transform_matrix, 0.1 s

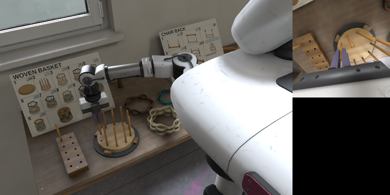R 760 222 112, 0 0 -100, -10 -100 0, 7. Base. Camera -59 389 813, 72 -36 -59, -47 -88 -5
matrix: 0.995 -0.098 -0.001 0.760 -0.098 -0.995 -0.001 0.222 -0.001 0.001 -1.000 0.112; gripper: 0.007
base: 0.000 0.000 0.000

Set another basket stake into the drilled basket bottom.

matrix: 0.995 -0.098 -0.001 0.760 -0.098 -0.995 0.000 0.221 -0.001 0.000 -1.000 0.111; gripper: 0.026
